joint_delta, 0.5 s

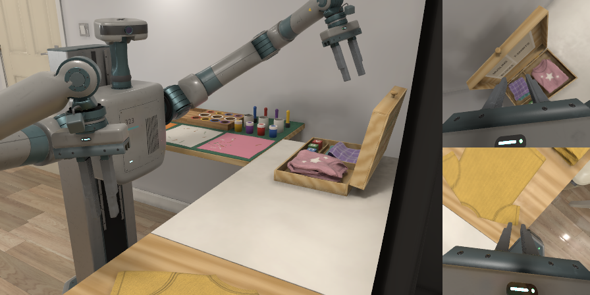R joints 125 76 -93 119 -70 110 -74, 433 -444 183, 9 0 -100, -86 -50 -8, 24. L joints 131 50 -100 74 -80 96 -9, 681 434 343, 40 -1 -92, -51 -83 -21, 53. Torso joints 466. Base. Camera 980 -897 549, -49 80 -33, 85 52 -1

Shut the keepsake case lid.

L483430498371488476670503
